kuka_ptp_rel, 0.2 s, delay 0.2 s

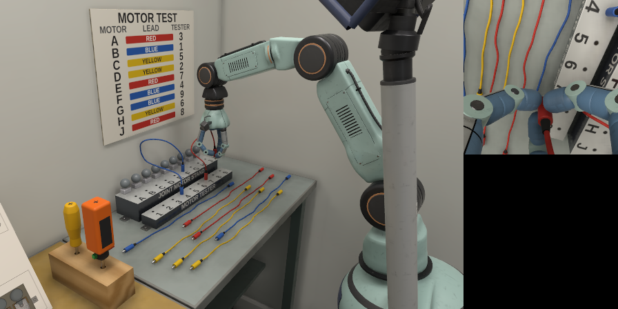R joints 6 18 81 3 74 7, 498 -49 152, -8 3 -100, 97 -25 -8, 6, tips 0 -8 142, 12 4 133, -12 5 134. Torso joints 136. Base. Camera -106 853 587, 48 -79 -37, -85 -53 3

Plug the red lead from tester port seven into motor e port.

PTP_REL {A1 -2.02, A2 5.05, A3 -8.86, A4 -0.50, A5 0.80, A6 -3.06}
GRIP(0.0)
